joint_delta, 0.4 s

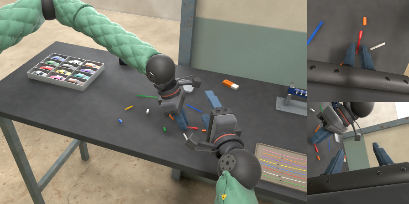R joints 53 40 -48 109 -66 31 -133, 789 -11 170, 24 97 1, 0 -1 100, 70. L joints 100 43 -105 110 82 -59 -150, 792 102 16, 30 -25 -92, -64 -77 0, 15. Torso joints 487. Camera 415 -502 662, 32 72 -62, 91 -41 0

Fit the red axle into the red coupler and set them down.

L505501504500507495497502
